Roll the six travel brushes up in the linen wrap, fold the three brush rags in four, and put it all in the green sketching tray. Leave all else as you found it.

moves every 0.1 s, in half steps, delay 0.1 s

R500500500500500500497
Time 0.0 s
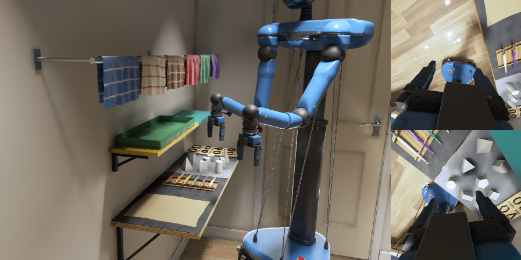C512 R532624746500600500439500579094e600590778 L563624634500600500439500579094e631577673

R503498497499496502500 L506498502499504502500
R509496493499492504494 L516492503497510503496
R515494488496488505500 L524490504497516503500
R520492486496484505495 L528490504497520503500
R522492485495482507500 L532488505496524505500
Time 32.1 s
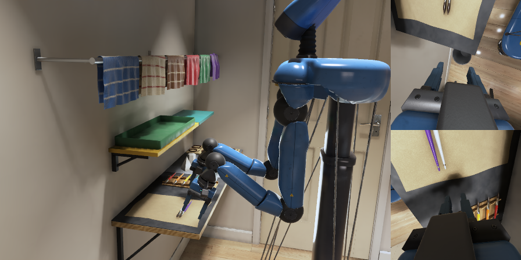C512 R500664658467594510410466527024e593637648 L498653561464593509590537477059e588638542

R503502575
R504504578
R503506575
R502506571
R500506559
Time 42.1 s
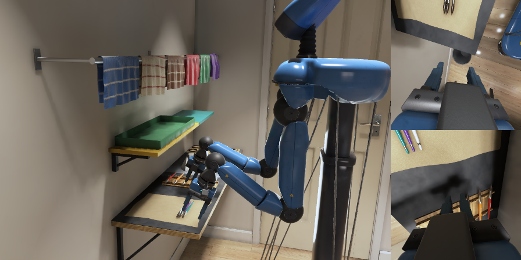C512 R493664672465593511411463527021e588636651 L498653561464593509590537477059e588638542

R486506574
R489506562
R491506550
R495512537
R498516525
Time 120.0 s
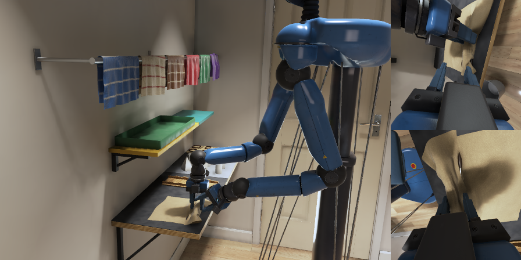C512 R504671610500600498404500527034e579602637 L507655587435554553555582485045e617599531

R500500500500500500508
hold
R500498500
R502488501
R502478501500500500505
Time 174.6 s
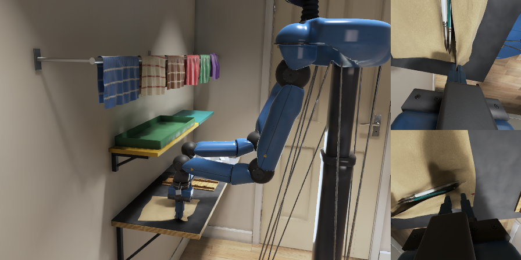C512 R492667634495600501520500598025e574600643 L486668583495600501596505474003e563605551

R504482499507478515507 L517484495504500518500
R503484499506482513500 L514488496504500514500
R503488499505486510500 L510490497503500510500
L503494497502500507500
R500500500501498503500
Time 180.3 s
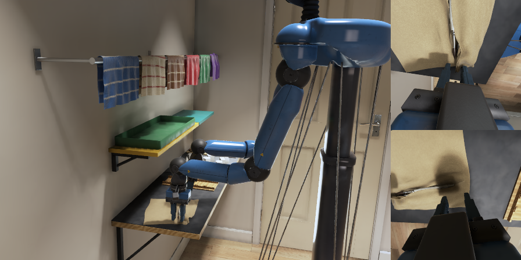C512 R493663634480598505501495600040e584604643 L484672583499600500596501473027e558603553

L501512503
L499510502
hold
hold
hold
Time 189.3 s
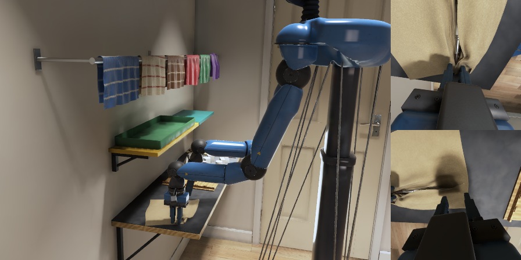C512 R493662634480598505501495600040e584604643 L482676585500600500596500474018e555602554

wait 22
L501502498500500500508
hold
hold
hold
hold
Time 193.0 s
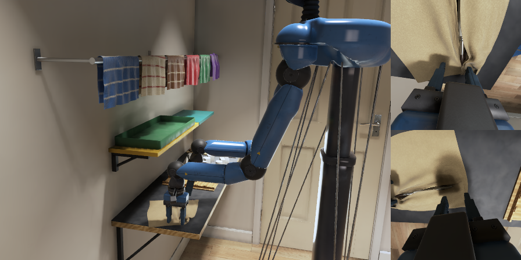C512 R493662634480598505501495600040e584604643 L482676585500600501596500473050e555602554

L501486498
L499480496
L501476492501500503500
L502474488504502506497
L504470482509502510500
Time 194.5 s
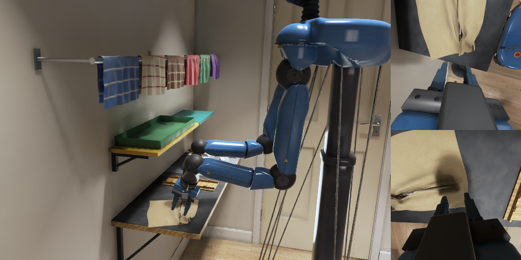C512 R493662634480598505501495600040e584604643 L486656572475593525591531475042e579607544

L500500500500500500497
hold
hold
hold
L490504505497496503494
L480510510495492507486
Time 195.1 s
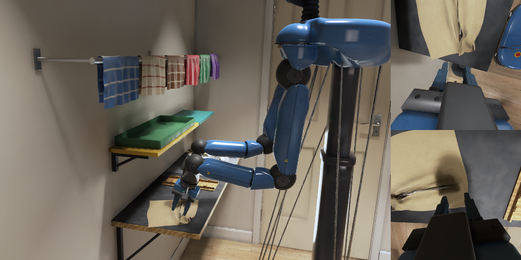C512 R493662634480598505501495600040e584604643 L485656572475593525592532475034e579607544

L474514512495490509500
L471516511492490510493
L467516514492490510500
L465516515492488512493
L463518514492486512500
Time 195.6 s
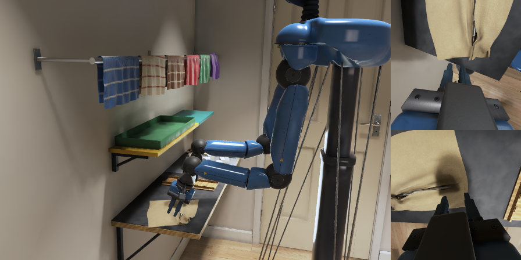C512 R493662634480598505501495600040e584604643 L477661576464592516591538481012e576607545

L465520515492488510496
L467520516495490509500
L469520515495490509500
L469520515497490508500
L469522515500492506495
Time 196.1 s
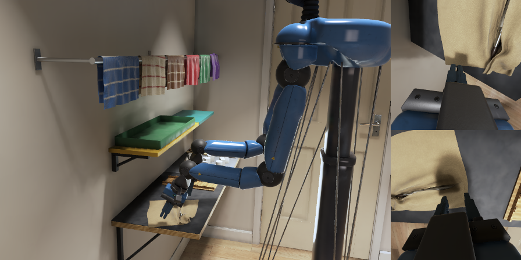C512 R493663634480598505501495600040e584604643 L468667580455589505588545489004e569606548

L469522516500494506500
L471522515501494504500
L477520511501494504500
L484516509501496503500
L492512506
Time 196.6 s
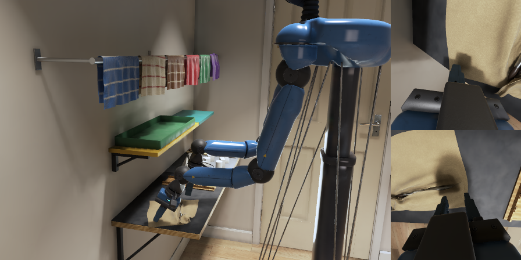C512 R493663634480598505501495600040e584604643 L460673584451587503587549494000e561604552

L497510501
L501508498
L500506500
L497502501
L494502504500502500500
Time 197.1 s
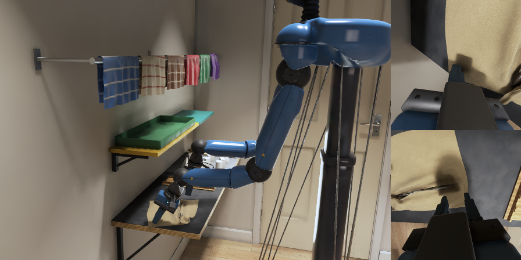C512 R494662634479598505501495600040e584604643 L459675584451587503587550495000e559604553

L491504507500506500500
L490504511500508500500
L489504513500508500500
L488504517500508500500
L488504517500510500500
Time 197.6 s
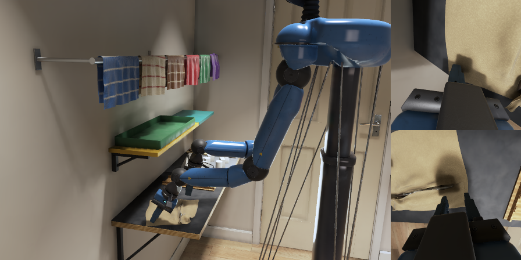C512 R494662634479598505501495600040e584604643 L456675587450587506586550490000e557603554

L487504519501512498500
L488504517501512498500
L488504517500510500500
L490504517500510500500
L491504518501510498500
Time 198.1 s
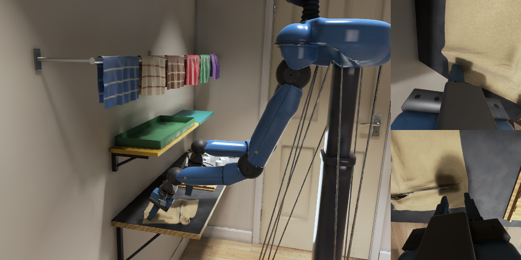C512 R494662634479598505501495600040e584604643 L453675592451586511584550481000e552601556

L491504520501512498500
L490504522500512500500
L493504521500512500500
L493504521500512500500
L493504519500512500500
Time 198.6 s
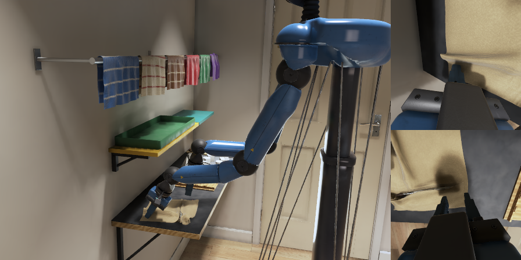C512 R494662634479598505501495600040e584604643 L450675597452586516582550472000e548599558

L494504517499510497500
L495504515499508497500
L496504511500506500500
L500504506500504500500
hold
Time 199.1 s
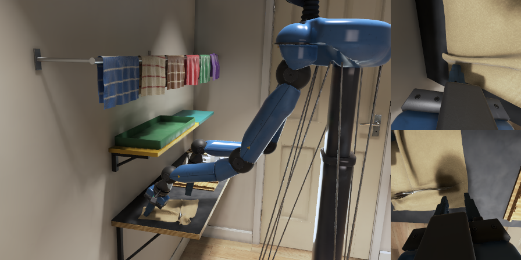C512 R494662634480598505501495600040e584604643 L448675601454587519579550466000e544597559

hold
hold
R496502488498502495503
R492504474496504488506
R490506462497504484500
R490506456495504483506
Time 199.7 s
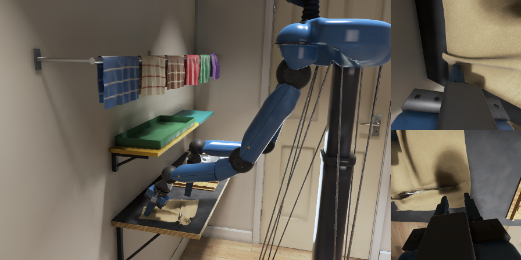C512 R493663630485599504503496600046e578602642 L448675601454587519579550465000e544597560

R490506456495504483500
R491508461495504483503
R491508465496502488500
R494510475496502492500
R495514483
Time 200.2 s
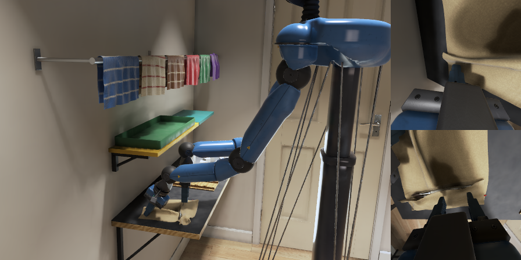C512 R490665620499600501506499600052e568597638 L448675601454587519579550465000e544597560

R497516490
R498516495
R499514496
R499508497
hold
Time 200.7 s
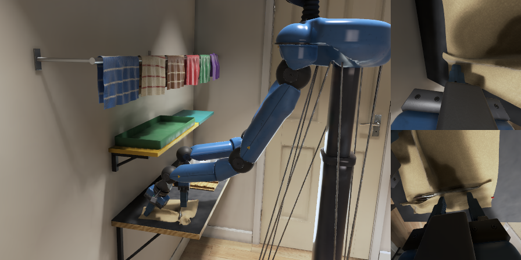C512 R490669617500600500506500600052e566595636 L448675601454587519579550465000e544597560

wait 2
R500502500
R500504500
R500504500
R500504500
R499506502
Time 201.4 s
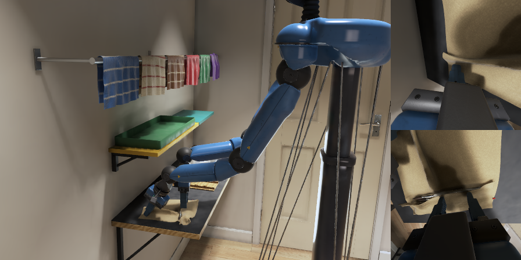C512 R490670617500600500506500600052e565595636 L448675601454587520579550465000e544597560

R497506501
R498506499
R500506500
R500506500
R500506500
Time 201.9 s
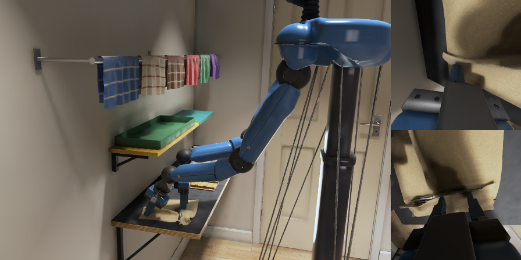C512 R490672617500600500506500600052e565595636 L448675601454587520579550465000e544597560

R500506500
R500506500
R500506500
R500506500
R499508502501500498500
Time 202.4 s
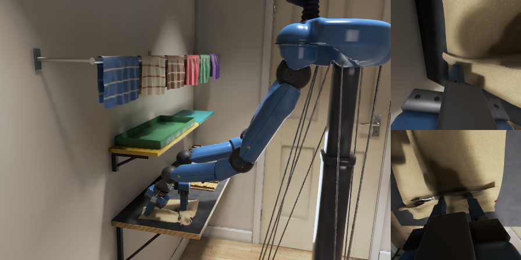C512 R490673617500600500506500600052e565595636 L448675601454587520579550465000e544597560

R500500500500500500500 L500500500
hold
hold
hold
hold
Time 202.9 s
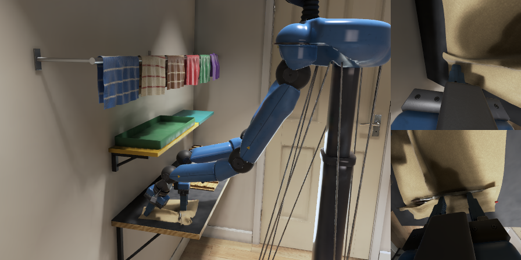C512 R489673617500600499506501600052e565595636 L448675602454587519580550465000e544597560

hold
hold
R499502502501500498500
hold
R502504501
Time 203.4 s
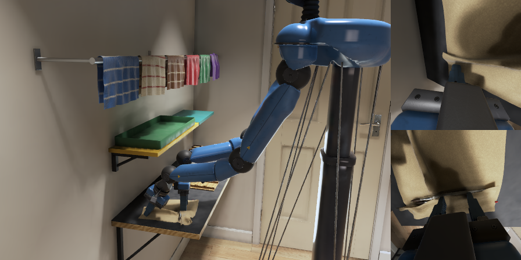C512 R489673617500600499506501600053e564595636 L448675601454587519580550465000e544597560

R502504501502500501497
R502504501502500501490
R500504500501500498490
R501504503501500498490
R501506503500500500490
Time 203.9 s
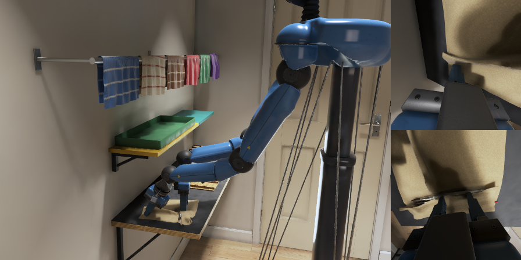C512 R489673617500600500506500600048e564595636 L449675601454587519580550465000e544597560

hold
R501504503
R501504503503500499490
R502504501503500499490
R502506501501500498497
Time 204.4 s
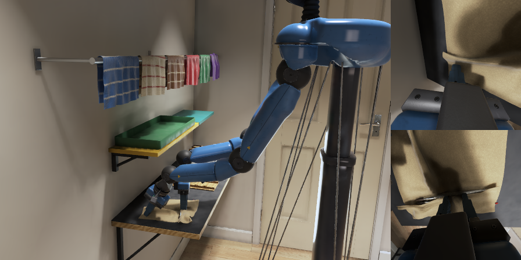C512 R489673617500600499506501600028e564595636 L448675601454587519580550465000e544597560

hold
hold
hold
hold
hold
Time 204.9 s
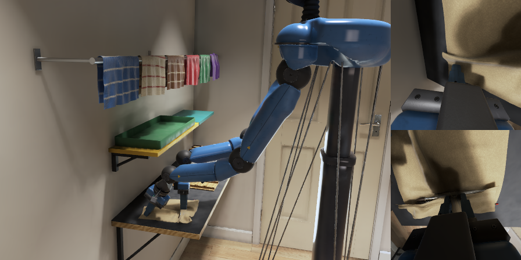C512 R489673617500600499506501600025e564595636 L449675601454587519580550465000e544597560

R503504503503500499490
R503504503503500499490
R502506501500500500497
hold
hold
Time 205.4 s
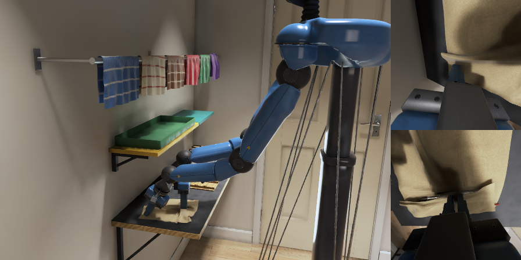C512 R489673617500600499506501600013e564595636 L448675601454587519580550465000e544597560

R501506503
R501506503503500499494
R501506503503500499494
hold
hold
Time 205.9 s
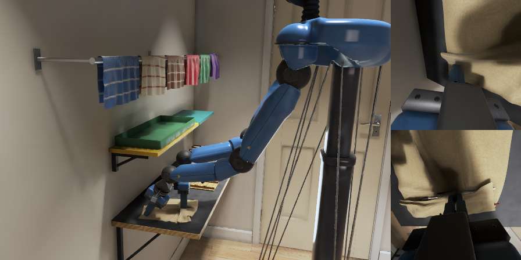C512 R489673617500600500506500600009e564595636 L449675601454587519580550465000e544597560

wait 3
R502504501
hold
R501506503
hold
hold
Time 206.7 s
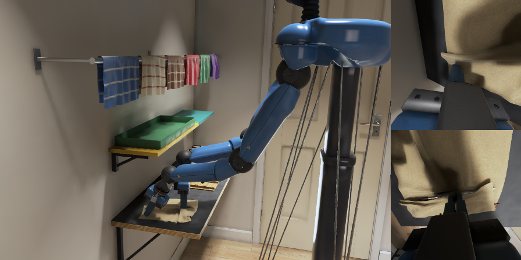C512 R489673617500600500506500600009e564595636 L448675601454587519580550465000e544597560

hold
hold
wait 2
R502504501
hold
hold
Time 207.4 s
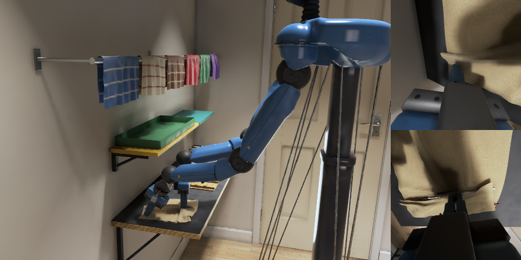C512 R489673617500600500506500600008e564595636 L448675601454587519580550465000e544597560

R501506503
hold
hold
R502504501
hold
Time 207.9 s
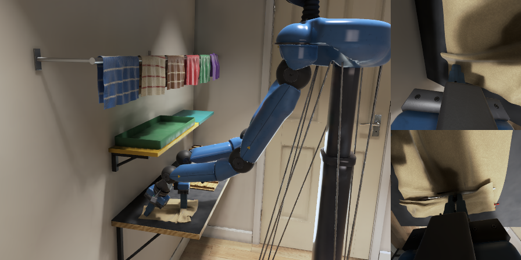C512 R489673617500600500506500600009e564595636 L449675601454587519580550465000e544597560

hold
R501506503
hold
hold
R502504501
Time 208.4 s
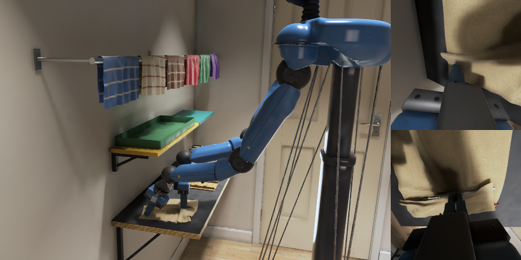C512 R489673617500600500506500600009e564595636 L449675601454587519580550465000e544597560

hold
hold
R502506501
hold
hold
R501504503
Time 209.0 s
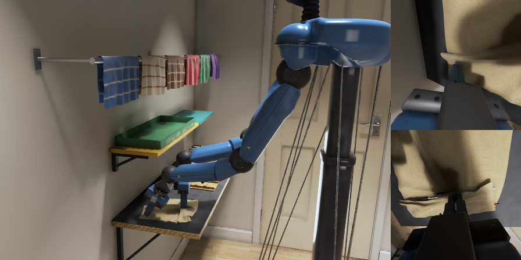C512 R489673617500600500506500600008e564595636 L449675601454587519580550465000e544597560

hold
hold
R502506501
hold
hold
R501504503
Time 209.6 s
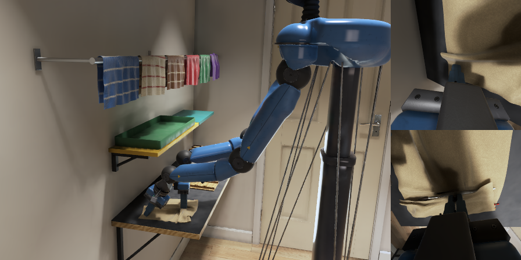C512 R489673617500600500506500600008e564595636 L449675601454587519580550465000e544597560

hold
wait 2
R502506501
hold
R502504501
hold
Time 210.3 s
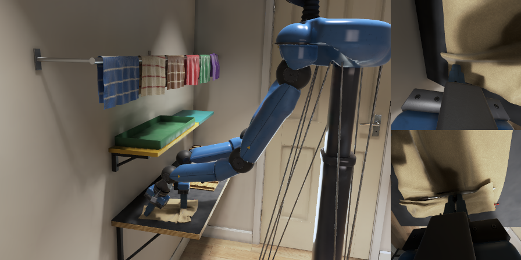C512 R489673617500600500506500600008e564595636 L449675601454587519580550465000e544597560

hold
hold
hold
hold
R502496501500500500500
R504492501499502502500
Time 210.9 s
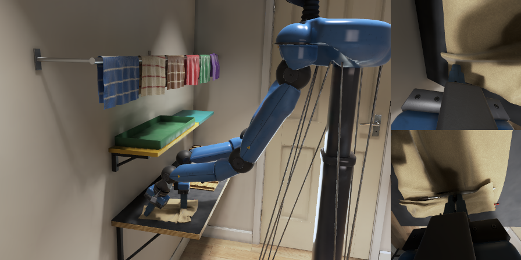C512 R489673617500600500506500600008e564595636 L448675601454587519580550465000e544597560

R504488501501502503500
R506484500501500503500 L500500500
R506480500501500504500
R506480500502500507500
R509480499502500507500
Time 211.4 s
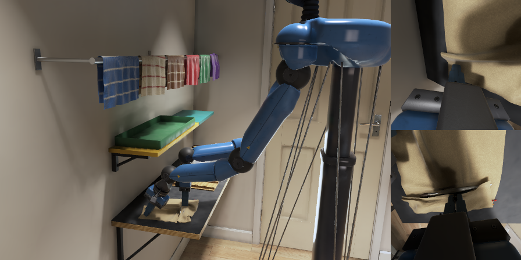C512 R491669617497600501507500600008e568597637 L448675601454587519580550465000e544597560

R511480500502502507500
R513480498504502508500
R516478497503500510500
R520478499503500510500
R522482499503502510500
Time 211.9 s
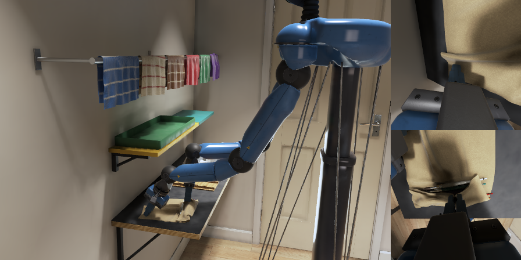C512 R494664617489599503507498600008e577601638 L448675601454587519580550465000e544597560

R520488497502502511500
R520492497502500511500
R520494497503502510500
R520498497503502510500
R522502497502502511500
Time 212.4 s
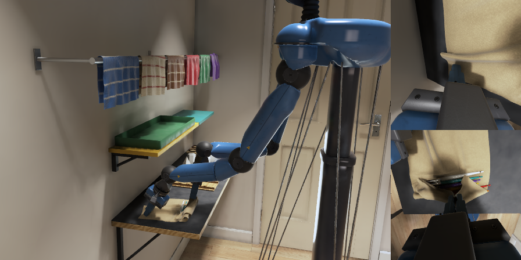C512 R500660616479598506509496599008e587604640 L448675601454587519580550465000e544597560

R524502498502502511500
R525502496502502511500
R523502495502502511500
R523504495502502511500
R522504497503502510500
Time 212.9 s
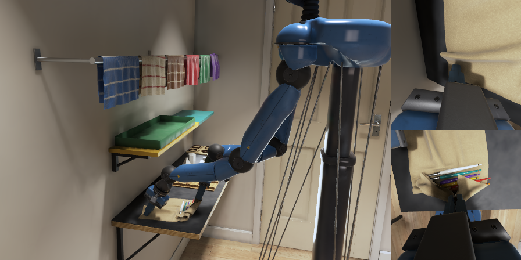C512 R506661615469595509512495599008e598606642 L448675601454587519580550465000e544597560

R520506497501502509500
R520508497501502509500
R520510497501502509500
R520514497501502509500
R520516497501502509500
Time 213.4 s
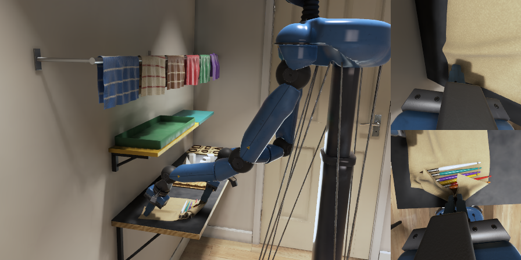C512 R512663614460591511514494599008e606607646 L448675601454587519580550465000e544597560

R518516496502502507500
R518516498502502507500
R516516497502500507500
R513514498501500504500
R509510499
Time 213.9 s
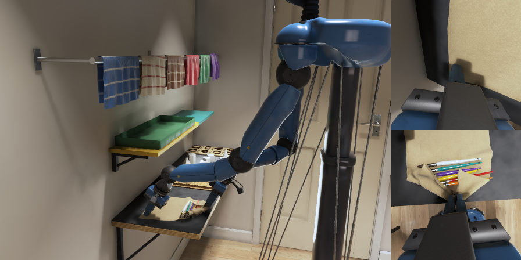C512 R517667613454588513516494599008e611607649 L448675601454587519580550465000e544597560

R505504498499500502500
hold
hold
hold
R502510501500502500500
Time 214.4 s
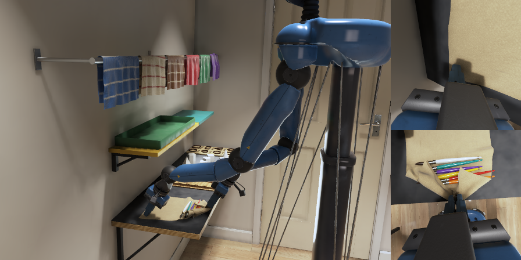C512 R518669613452587513516494598008e612607650 L448675601454587519580550465000e544597560

R503520499499504502500
R503520499499504502500
R503516499499504502503
R503510499
R502504501500502500514
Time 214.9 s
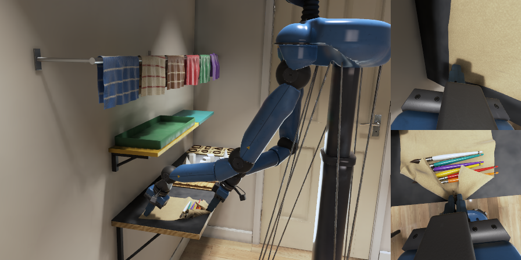C512 R519673613451586514520495598008e612607649 L448675601454587519580550465000e544597560

R500500500500500500500
R500500500500500500525
R500500500499500502500
R500500500499500502512
hold
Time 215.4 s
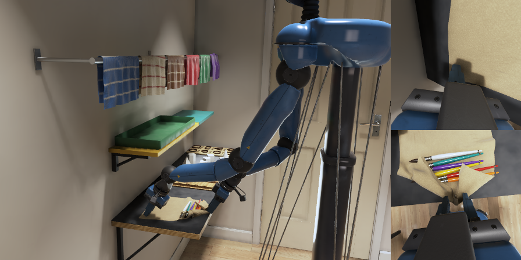C512 R519674613451586514520495598040e612607650 L448675601454587519580550465000e544597560

R500498500502498501500 L500500500500500500510
R502490501503496499500 L501498498500498500506
R506482502503494497500 L501494496500498500507
R507472505504490495500 L504486495502496501500
R508466507506486494500 L508484490502494501500
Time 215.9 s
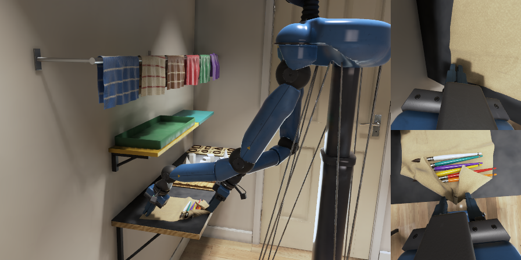C512 R520671613452586514516493598045e612607650 L448674601454587519580550466002e545598559

R507466509507486492500 L508482490500496500505
R507470509507484492497 L508482490500496500506
R504476508507482492500 L511484487
R499482508507480492500 L514486486501498498503
R493482513508478490496 L519484483501498496500
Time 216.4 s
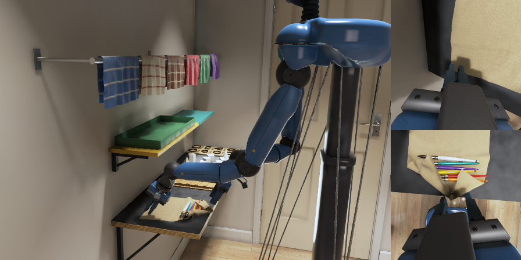C512 R521663615456589512499486599042e614607651 L451669598453587518581550470013e550600557

R489484513508476490497 L524484479502498494504
R486484514508474490500 L530482477503498492500
R486486516508474488500 L532482475503498492504
R483486517510472489500 L533484473503500492500
R481486519510470489496 L533484472503500491503
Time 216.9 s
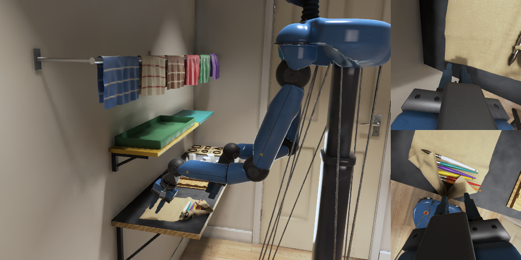C512 R518658619463592509474480594039e612607649 L459664592458589519585546472021e557603553

R479488518508470488500 L535484472503498491500
R479490518508472488500 L537486473501500490504
R481490517508474490500 L535486474501500490500
R482490515507474492496 L532486475503500492503
R482492515507478492500 L529488478503500492500
